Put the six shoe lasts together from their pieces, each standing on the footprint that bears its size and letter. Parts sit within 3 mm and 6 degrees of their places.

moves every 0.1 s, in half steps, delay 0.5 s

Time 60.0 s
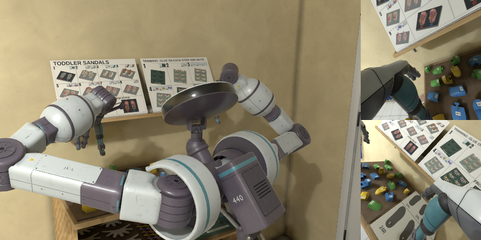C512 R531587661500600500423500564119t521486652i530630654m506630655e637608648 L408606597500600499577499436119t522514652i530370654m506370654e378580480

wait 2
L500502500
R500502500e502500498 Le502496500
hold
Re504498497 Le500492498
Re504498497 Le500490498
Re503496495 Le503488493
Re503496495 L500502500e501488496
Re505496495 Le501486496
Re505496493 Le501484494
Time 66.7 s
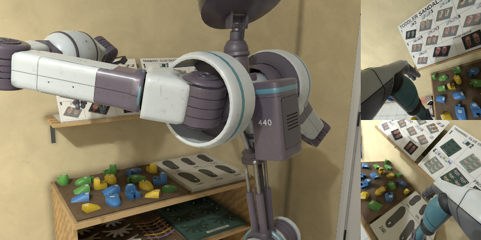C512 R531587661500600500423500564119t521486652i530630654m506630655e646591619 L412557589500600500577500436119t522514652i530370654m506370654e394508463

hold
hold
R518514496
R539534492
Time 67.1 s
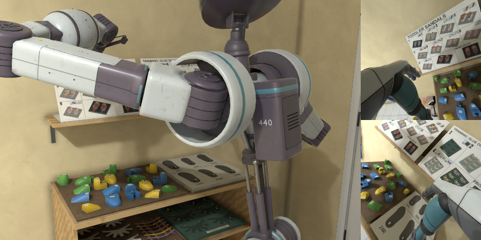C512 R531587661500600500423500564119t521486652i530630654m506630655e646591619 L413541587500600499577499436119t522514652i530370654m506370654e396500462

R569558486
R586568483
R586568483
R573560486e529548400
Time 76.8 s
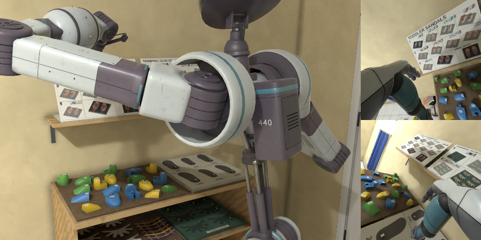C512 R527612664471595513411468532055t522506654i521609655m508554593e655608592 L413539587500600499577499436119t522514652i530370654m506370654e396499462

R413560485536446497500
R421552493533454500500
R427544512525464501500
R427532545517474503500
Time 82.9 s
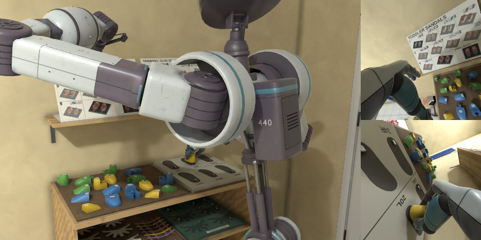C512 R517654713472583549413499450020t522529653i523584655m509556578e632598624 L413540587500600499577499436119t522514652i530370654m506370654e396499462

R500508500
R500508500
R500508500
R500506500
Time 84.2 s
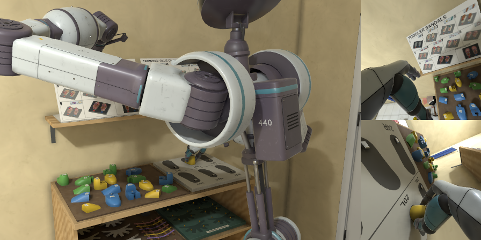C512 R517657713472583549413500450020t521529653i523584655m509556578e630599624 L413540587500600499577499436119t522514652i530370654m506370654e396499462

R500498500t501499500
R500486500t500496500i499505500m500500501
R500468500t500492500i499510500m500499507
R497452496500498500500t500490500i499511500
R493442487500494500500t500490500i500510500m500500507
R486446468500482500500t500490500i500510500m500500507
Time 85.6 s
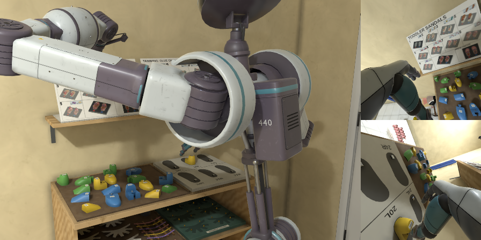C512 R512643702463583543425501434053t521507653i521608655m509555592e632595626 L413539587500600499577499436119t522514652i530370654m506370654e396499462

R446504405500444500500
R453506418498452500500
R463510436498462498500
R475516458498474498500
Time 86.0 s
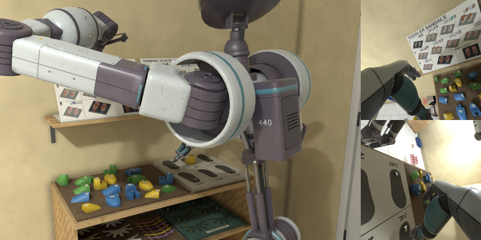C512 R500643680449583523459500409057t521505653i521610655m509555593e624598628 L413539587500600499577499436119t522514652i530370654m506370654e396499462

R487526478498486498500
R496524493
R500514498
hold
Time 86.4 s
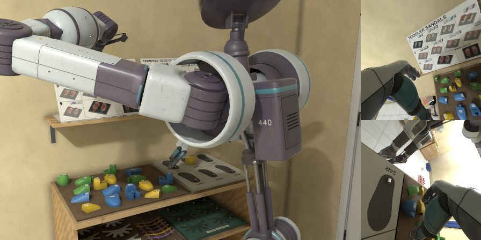C512 R489644659444583502497501400057t521505653i521610655m509555593e612602630 L413540587500600499577499436119t522514652i530370654m506370654e396499462

R500500500
hold
R500508500t500503500i500499500
R500520498502500500500t500507500i500495500
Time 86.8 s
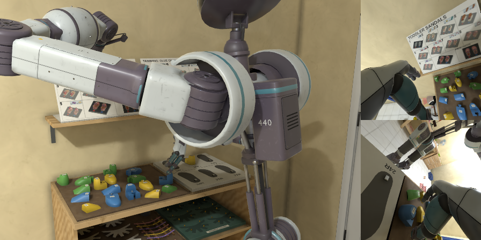C512 R486648653445583494510500400057t521505653i521610655m509555593e606605630 L413540587500600499577499436119t522514652i530370654m506370654e396499462

R502536498t500510500i500492500
R502546498t500511500i500490500e501508494
R502546498t500510500i500490500
R500536500t500509500i500490500
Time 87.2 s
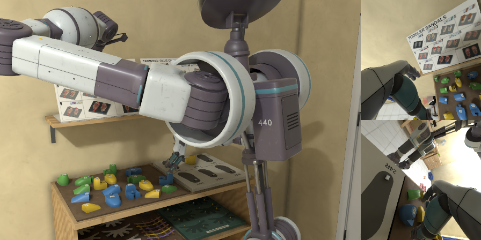C512 R486648653445583494509500400056t521505653i521610655m509555593e606605630 L413539587500600499577499436119t522514652i530370654m506370654e396499462

R500522500t500509500i500490500
R500510500t500509500i501489500
Rt500509500i501493500
Rt501502499i501494499
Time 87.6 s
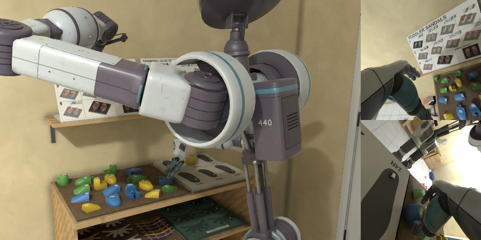C512 R486655653445583495510500400043t521515653i521602655m509555593e606606629 L413540587500600499577499436119t522514652i530370654m506370654e396499462

Rt501511497i502485496m500500497
Rt502520495i503476494m500499496
Rt502524495i503477494
R500486500t503526494i504476494m500500496
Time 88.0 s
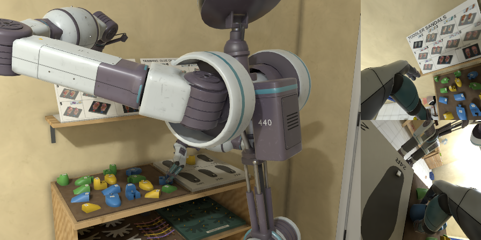C512 R486660653445583495510500400027t521525654i522591655m509555593e605607628 L413539587500600499577499436119t522514652i530370654m506370654e396499462

R500464500m500500496
R501438504500502502500t502526494m500500496
R502420512500508502500t502525494m500500496
R508426529500524500500
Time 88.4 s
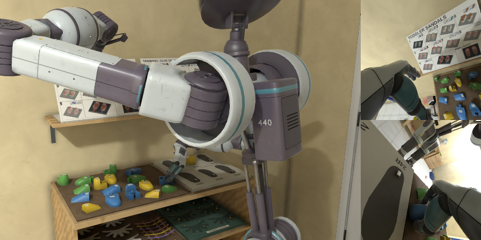C512 R486660653445583495509500400026t521525653i522588654m509554589e605607628 L413540587500600499577499436119t522514652i530370654m506370654e396500462

R510448551498542500500m500500496
R514476571498558500500
R515490587498568500500m500501497
R516496593500574500500
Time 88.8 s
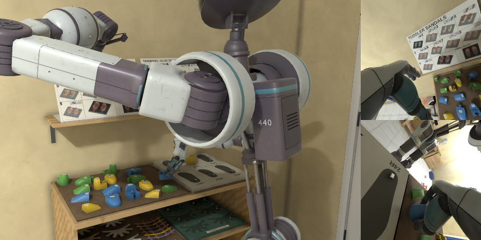C512 R486651653444583496508501400025t521525653i523588655m509554585e606606629 L413539587500600499577499436119t522514652i530370654m506370654e396499462

R515498595500576502500
R514500593500576502500
R512504589500572502500
R509514576502560502500
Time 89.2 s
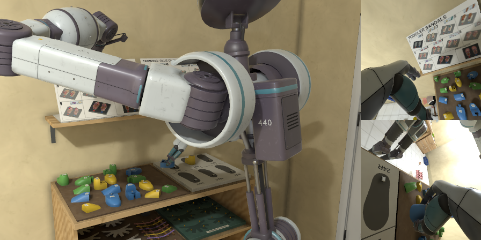C512 R488642666446583514476500403025t521525653i523588655m509554580e614602630 L413540587500600499577499436119t522514652i530370654m506370654e396500462

R507532556502544502500
R507546533502528502500
R503548516
R500540502
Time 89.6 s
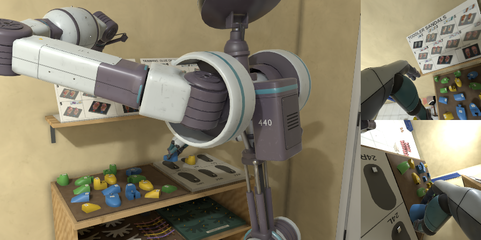C512 R492642686461584538430500428026t521525653i523588655m509555579e622601627 L413539587500600499577499436119t522514652i530370654m506370654e396500462

R500524498
hold
R500500500
hold
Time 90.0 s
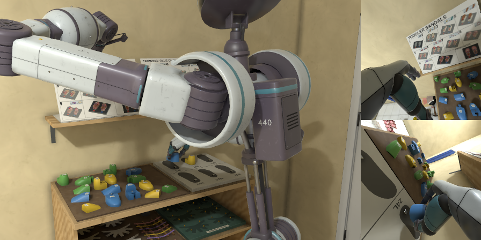C512 R493647696472584547414500449026t521525653i523588655m509555579e622603625 L413540587500600499577499436119t522514652i530370654m506370654e396500462

hold
R500502500
R500506498502502502500t503525494m500501499
R500508498
R500508498
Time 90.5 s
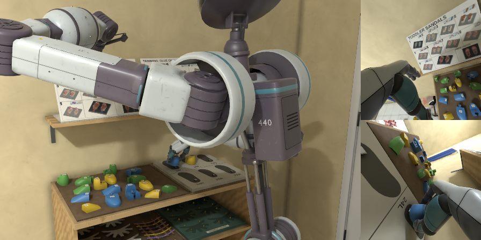C512 R494653697472583548413500450026t521525653i523588655m509555579e622605624 L413539587500600499577499436119t522514652i530370654m506370654e396499462

R498506500
R500506500
R500506500
R500504500
R500506498
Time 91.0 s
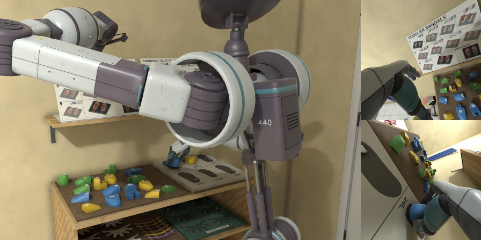C512 R494654697472583549413500451026t522525653i523588655m509556578e622606623 L413540587500600499577499436119t522514652i530370654m506370654e396500462

R500506500
R500508500
R500508500
R500508500
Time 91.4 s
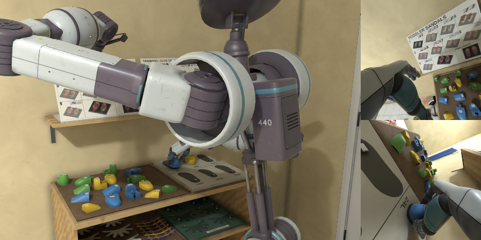C512 R493655697472582549413500451026t522525653i523588655m509556578e622606623 L413540587500600499577499436119t522514652i530370654m506370654e396499462

hold
hold
hold
Rt503519497i502481496
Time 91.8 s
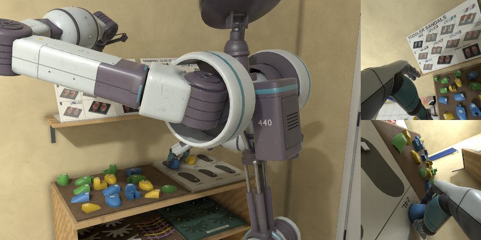C512 R493656697472583549413500451026t522526653i523588655m509556578e622607622 L413539587500600499577499436119t522514652i530370654m506370654e396499462

R500504500t501506499i501494499
Rt500499500i500501500
R500502502
hold
R500496502t500499500i500501500
R500478500t501497500i500502500
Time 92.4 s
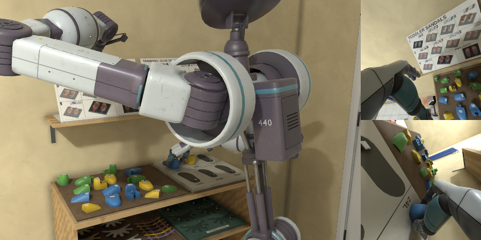C512 R493657696472582549413500451027t521525653i523589655m509556578e622607622 L413540587500600499577499436119t522514652i530370654m506370654e396500462

R498460500500502500500t500493500i499507500m500499504
R489442496500504500500t500491500i499510500m500498509
R476440491502510500500t500490500i499511500m500498509
R447454482504522501500t500490500i500511499m500499509
R418474476504532501500t500489500i500510499m500500506
R396490468506540501500t500489500i500511500
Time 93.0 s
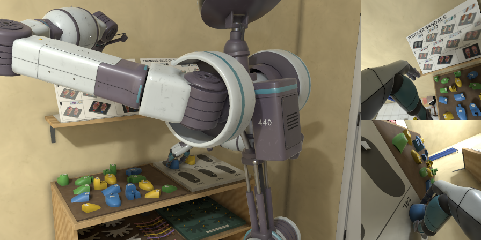C512 R493656697472583549413500451031t521523653i522592655m509556578e622607622 L413540587500600499577499436119t522514652i530370654m506370654e396500462

R383496466509546502500t500491500i500509500e377586457
R376502461509550502500t500495500m500500501e351596438
R372500460511552502500e329588430
R374500462510552500500
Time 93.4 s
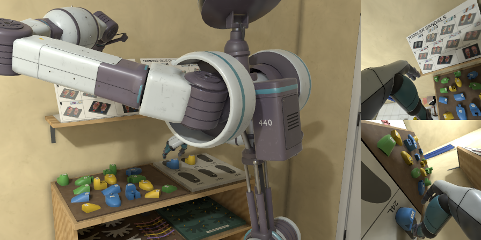C512 R489645695476582553409500459047t521511653i521604655m509554588e620605624 L414539587500600499577499436119t522514652i530370654m506370654e396499462

R380502463510550498500
R398504469510540498500
R422510475508530498500
R454522485506520499500
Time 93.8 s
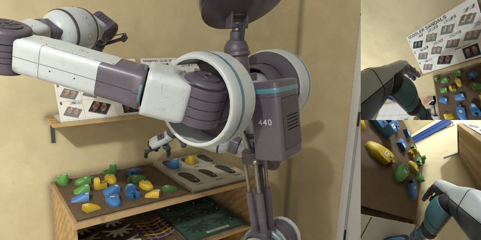C512 R467644689493579560401500488065t521500653i521616654m509554592e597620617 L413540587500600499577499436119t522514652i530370654m506370654e396499462

R478528492
R496524499
hold
hold
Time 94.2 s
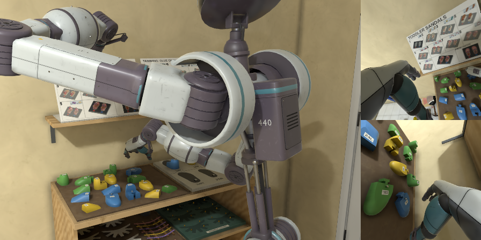C512 R446643683512577563402500519065t521499653i522616654m509554593e563630605 L413539587500600499577499436119t522514652i530370654m506370654e396499462

hold
R499518496t500502500i500497500
R499536496502500498500t500505500i500494500
R501554494t500509500i500491500
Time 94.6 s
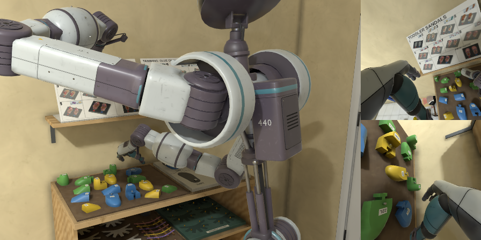C512 R438647680521575563405500530065t521499653i522616654m509554593e555631600 L413540587500600499577499436119t522514652i530370654m506370654e396499462

R499556496t500511500i500490500
R499550496t500511500i500489500
R500536498t500511500i500489500
R500518500t500511500i500489500
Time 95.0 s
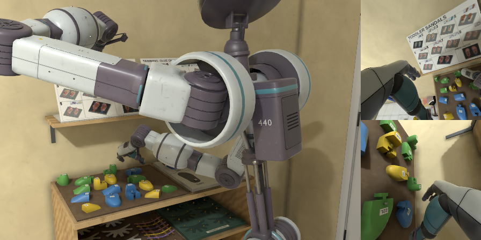C512 R438649680520574564405500530065t521500653i522616654m509554593e555632600 L413539587500600499577499436119t522514652i530370654m506370654e396499462

Rt500510500i500489500
Rt500509500i500501500
Rt500502500i500497500
Rt501510498i502487498m500500497
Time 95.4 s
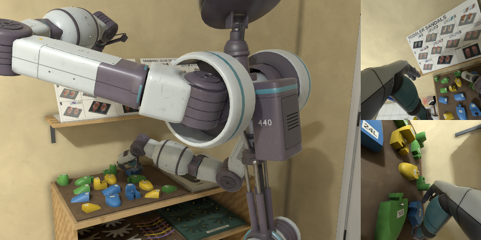C512 R438660679521574564405501530047t522511653i522604654m509554593e556633597 L413540587500600499577499436119t522514652i530370654m506370654e396500462

Rt501518497i503475496m500499496
R500496500t502521496i504476495m500500496
R500478500t502525495i504475495m500500496
R502456500500498500500t502526495m500500496
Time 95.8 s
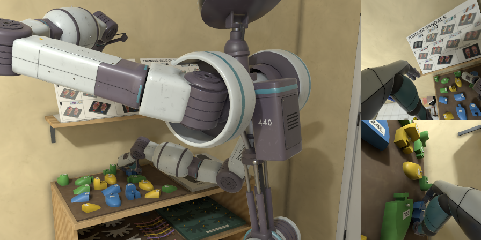C512 R438662679521574564405501530034t521520653i521595655m509554593e556634596 L413539587500600499577499436119t522514652i530370654m506370654e396499462

R507432505500496500500i503475495m500500496
R518424511500492500500m500500496
R542434524500482500500
R569456539500470500500m500500496
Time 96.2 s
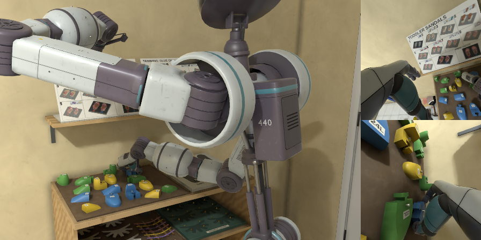C512 R438662679521574564405501530032t521521653i522592654m509553589e556634596 L413540587500600499577499436119t522514652i530370654m506370654e396499462

R595480559498458500500
R609492568498450500500e644464559
R616498573498446500500m500502498e626474530
R616500571498446500500e600484511
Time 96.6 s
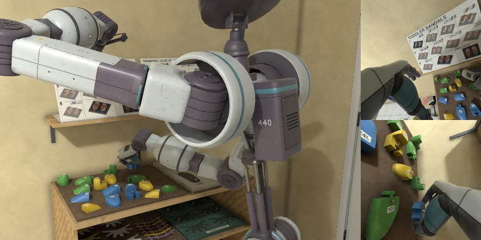C512 R439650680519574565404500527032t522521653i522592655m509554584e558632600 L413539587500600499577499436119t522514652i530370654m506370654e396499462

R612500571498448500500e595464526
R605504569498450500500e593442545
R588506562498460500500e572442545
R569516548498470500500
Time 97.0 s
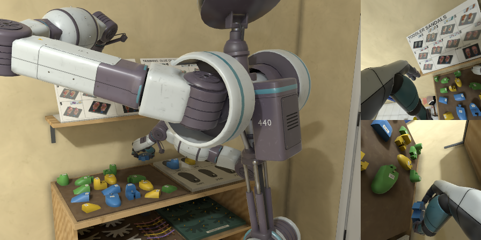C512 R455644691501573568400501500032t522521653i522592655m509554580e582626612 L413539587500600499577499436119t522514652i530370654m506370654e396500462

R540528527498482500500
R517532513
R502528502
R500518500
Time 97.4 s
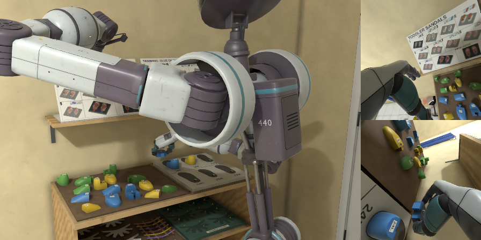C512 R474644702479574564405501468033t522521653i522592655m509556579e602619617 L413540587500600499577499436119t522514652i530370654m506370654e396499461

R500506500
hold
R502502500
hold
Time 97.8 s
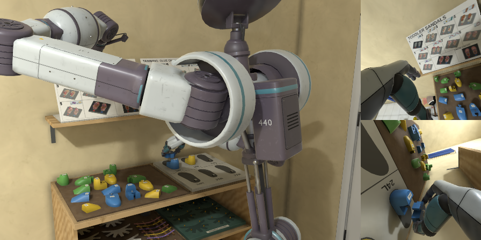C512 R486649711467574558413500450033t522521653i522592655m509556579e608614621 L414539588500600499577499436119t522514652i530370654m506370654e396500462

hold
hold
hold
R500502498
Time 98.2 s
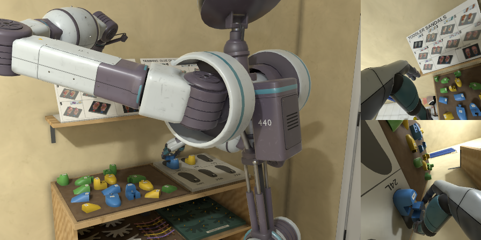C512 R486652711467574558413500450033t522521653i522592655m509556579e607615620 L413539587500600499577499436119t522514652i530370654m506370654e396500462

R499504496502500502500
R499506496
R500506498502500502500
R500504500
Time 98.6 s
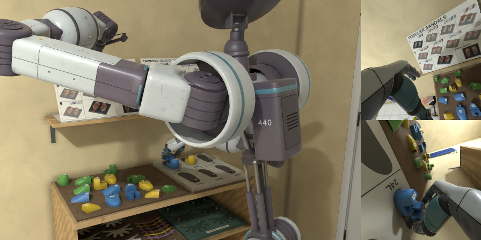C512 R486652711467575558413500451033t522521653i522592655m509556579e607615620 L413540587500600499577499436119t522514652i530370654m506370654e396500462

R500506500
R500506500
R500506500
R500506498
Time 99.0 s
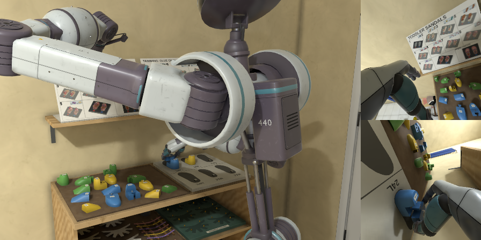C512 R486653710467574559413500451033t522521653i522592655m509556579e608616619 L413540587500600499577499436119t522514652i530370654m506370654e396500462

R500508498
R500512500
R500512500500498500500
R500510500
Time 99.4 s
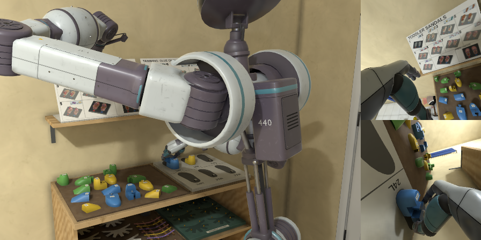C512 R486654710466573559413500450033t522521653i522592655m509556579e608616619 L413539587500600499577499436119t522514652i530370654m506370654e396500462

R500510500
R500512500
R500512498
R500510500500498500500
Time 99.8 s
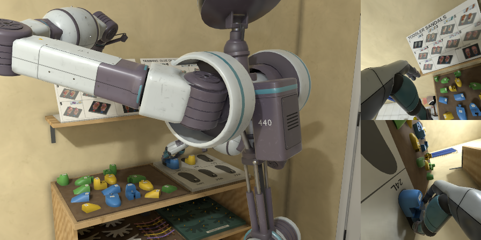C512 R486656710466573559413500450033t522521653i522592655m509556579e608617618 L413539587500600499577499436119t522514652i530370654m506370654e396500462

R500510500
hold
R500500500
hold
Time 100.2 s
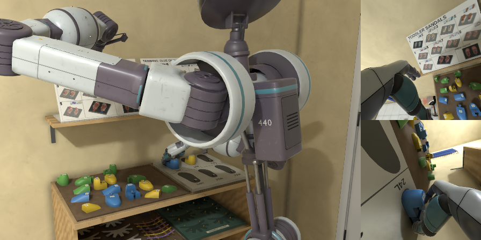C512 R486658710466573559414500450033t522521653i522592655m509556579e607617618 L413539587500600499577499436119t522514652i530370654m506370654e396500462

hold
hold
hold
hold
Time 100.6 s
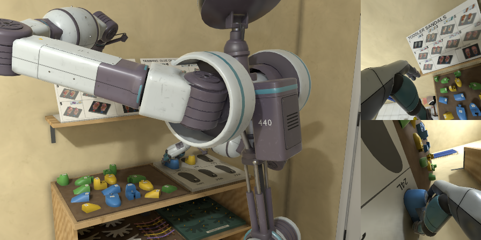C512 R485660710465573558414500449033t521521653i522592655m509556579e607618618 L413539587500600499577499436119t522514652i530370654m506370654e396499462

Rt503524496i503476495
Rt501512498i501488498
R500502500t499500500i501500500
Rt500499500i500501500
hold
R500500500t500499500i500501500
R500494500
R500476500t500495500i500506500m500500501
R498454500t501492500i500509500m500499507
R491436494t501491500i500511500
R476434482t500492500i500509500m500500507
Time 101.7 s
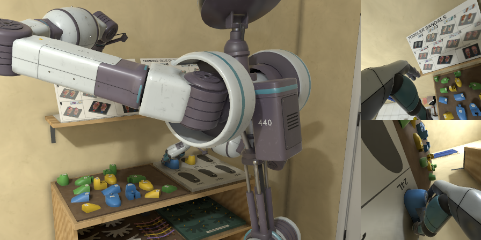C512 R485660710465573558414500449036t521519653i521595655m509556579e607618618 L413539587500600499577499436119t522514652i530370654m506370654e396500462

R446446462t500496500m500500507
R415466443500498500500m500500506
R395486431m500499505
R387496427500498500500e424528489
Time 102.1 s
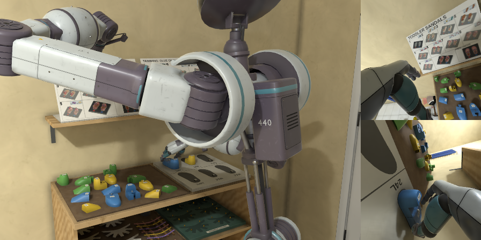C512 R485653710465573559414500449045t521513653i522602655m509555583e608616619 L413539587500600499577499436119t522514652i530370654m506370654e396500462

R385498423m500500501e417530484
R385498423500498500500e413528483
R385500423500498500500e413524481
R385500423498496500500e410520479
